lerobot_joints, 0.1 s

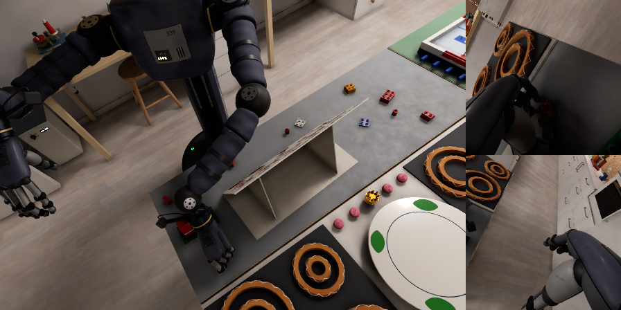R joints 85 43 -52 92 -112 92 -154, 610 -226 334, 0 0 -100, 97 25 0, 96, tips 15 -12 123, 21 106 124, 4 106 125, -13 107 122, -28 104 102. L joints 76 8 -99 52 45 -68 70, 705 103 0, -5 20 -98, -97 -24 0, 26, tips 16 -18 106, 16 -75 108, 6 -44 75, -10 -41 66, -22 -39 59. Torso joints 667. Base. Camera 893 267 796, -55 -12 -83, 4 98 -17
{"right_j1.pos": 84.8, "right_j2.pos": 43.3, "right_j3.pos": -52.4, "right_j4.pos": 92.1, "right_j5.pos": -111.7, "right_j6.pos": 91.5, "right_j7.pos": -154.2, "right_grip.pos": 100, "right_thumb_x.pos": 15.0, "right_thumb_y.pos": -12.0, "right_thumb_z.pos": 123.1, "right_index_x.pos": 21.1, "right_index_y.pos": 105.6, "right_index_z.pos": 124.2, "right_middle_x.pos": 4.0, "right_middle_y.pos": 106.3, "right_middle_z.pos": 125.3, "right_ring_x.pos": -12.5, "right_ring_y.pos": 106.7, "right_ring_z.pos": 121.6, "right_little_x.pos": -28.2, "right_little_y.pos": 104.4, "right_little_z.pos": 102.2, "left_j1.pos": 76.0, "left_j2.pos": 8.0, "left_j3.pos": -98.7, "left_j4.pos": 52.0, "left_j5.pos": 44.7, "left_j6.pos": -67.7, "left_j7.pos": 69.6, "left_grip.pos": 27, "left_thumb_x.pos": 16.2, "left_thumb_y.pos": -18.3, "left_thumb_z.pos": 106.4, "left_index_x.pos": 16.2, "left_index_y.pos": -75.3, "left_index_z.pos": 107.7, "left_middle_x.pos": 6.2, "left_middle_y.pos": -43.6, "left_middle_z.pos": 74.8, "left_ring_x.pos": -9.7, "left_ring_y.pos": -40.5, "left_ring_z.pos": 66.3, "left_little_x.pos": -21.6, "left_little_y.pos": -38.8, "left_little_z.pos": 59.3, "t1.pos": 667.5, "forward.pos": 0.0, "left.pos": 0.0, "turn_left.pos": 0.0}

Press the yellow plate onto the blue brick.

{"right_j1.pos": 84.8, "right_j2.pos": 43.3, "right_j3.pos": -52.4, "right_j4.pos": 92.0, "right_j5.pos": -111.7, "right_j6.pos": 91.5, "right_j7.pos": -154.2, "right_grip.pos": 100, "right_thumb_x.pos": 14.9, "right_thumb_y.pos": -12.0, "right_thumb_z.pos": 123.1, "right_index_x.pos": 21.1, "right_index_y.pos": 105.6, "right_index_z.pos": 124.2, "right_middle_x.pos": 3.9, "right_middle_y.pos": 106.3, "right_middle_z.pos": 125.3, "right_ring_x.pos": -12.6, "right_ring_y.pos": 106.7, "right_ring_z.pos": 121.6, "right_little_x.pos": -28.2, "right_little_y.pos": 104.3, "right_little_z.pos": 102.2, "left_j1.pos": 75.7, "left_j2.pos": 7.8, "left_j3.pos": -98.7, "left_j4.pos": 51.6, "left_j5.pos": 44.5, "left_j6.pos": -67.4, "left_j7.pos": 69.6, "left_grip.pos": 28, "left_thumb_x.pos": 16.1, "left_thumb_y.pos": -17.7, "left_thumb_z.pos": 106.1, "left_index_x.pos": 15.9, "left_index_y.pos": -75.1, "left_index_z.pos": 107.9, "left_middle_x.pos": 5.9, "left_middle_y.pos": -43.9, "left_middle_z.pos": 74.1, "left_ring_x.pos": -9.7, "left_ring_y.pos": -40.7, "left_ring_z.pos": 66.3, "left_little_x.pos": -21.4, "left_little_y.pos": -38.7, "left_little_z.pos": 59.3, "t1.pos": 667.4, "forward.pos": 0.1, "left.pos": 0.0, "turn_left.pos": 0.0}
